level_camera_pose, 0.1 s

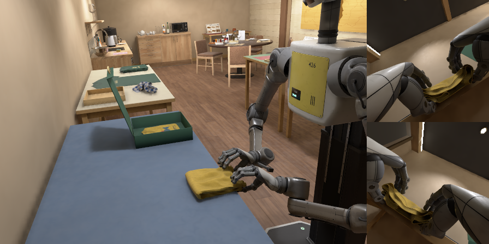R 139 634 1055, -81 38 -44, -34 -92 -19, 33, tips 14 23 134, 25 72 135, 7 72 135, -11 77 132. L 166 632 944, -92 38 3, 38 92 -2, 37, tips 14 -22 134, 24 -76 136, 6 -73 135, -11 -76 132. Base. Camera 649, -2 36 93, 100 7 0
R535658514419538456466408481033t500500500i500500500m500500500r500500500 L542658486408538503538592498037t500500500i500500500m500500500r500500500 B500500500

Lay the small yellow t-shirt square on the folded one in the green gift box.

R535658514419538456466408481025t501504500i500495500m500495500r500494500 L542658486408538503538592498029t501496500i500505500m500505500r500506500
